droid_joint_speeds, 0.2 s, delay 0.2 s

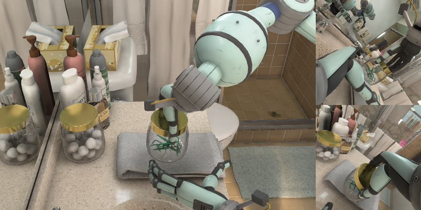R joints 125 28 -123 91 88 -106 133, 580 -269 177, 4 -12 -99, 12 -98 12, 81, tips 15 0 125, 22 95 126, 4 96 125, -12 92 122. L joints 53 16 -68 103 0 -26 142, 538 -191 134, -1 -100 0, -100 1 -1, 96, tips 15 36 106, 21 -130 107, 4 -130 108, -13 -131 105. Torso joints 383. Camera 635 342 688, -4 -80 -60, -100 5 1

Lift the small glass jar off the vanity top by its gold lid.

[0.13, -0.10, -0.23, -0.05, 0.42, -0.04, 0.38, 0.31, 0.000, 0.000, 0.000, 0.000, 0.000, 0.000, 0.000, 0.000, 0.000, 0.000, 0.000, 0.000, 0.00, -0.41, -0.01, -0.36, -0.14, -0.02, -0.01, 0.00, 0.000, 0.000, 0.000, 0.000, 0.000, 0.000, 0.000, 0.000, 0.000, 0.000, 0.000, 0.000, 0.002]
